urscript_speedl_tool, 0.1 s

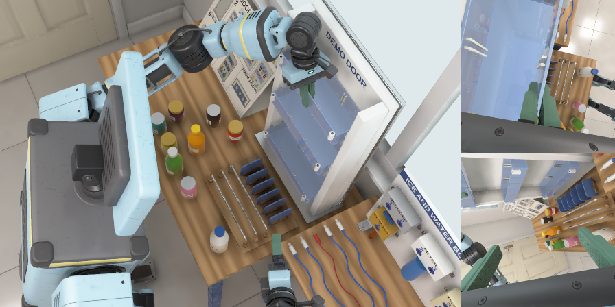R 163 1290 342, 3 46 89, 15 88 -46, 110. L 243 1184 725, 18 92 -34, -89 0 -46, 4. Base. Camera 1712, 3 90 43, 100 -4 0

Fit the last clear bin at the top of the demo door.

speedl(in_tool([0.000, 0.000, 0.000, 0.00, 0.00, 0.00]), a=5) # right
rq_move(0) # right
speedl(in_tool([-0.013, 0.002, 0.016, 0.00, 0.00, 0.00]), a=5) # left
rq_move(214) # left
set_base([0.000, 0.000, 0.00])
